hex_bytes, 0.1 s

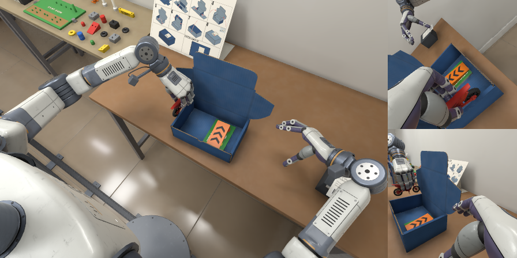R 248 637 307, -62 75 22, -6 -33 94, 96, tips 15 -12 123, 21 104 125, 4 106 125, -12 107 122, -28 104 102. L -79 665 500, 6 99 8, -80 -1 60, 14, tips 16 -29 125, 22 -58 126, 3 -57 125, -12 -55 122, -27 -54 109. Base. Camera 1588, -4 86 50, 100 5 0

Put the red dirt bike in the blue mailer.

8008008008008008000008008008008008008008008008008008008008008008007FA70583B8077F2795FF0800800800800800800800800800800800800800800800800800800
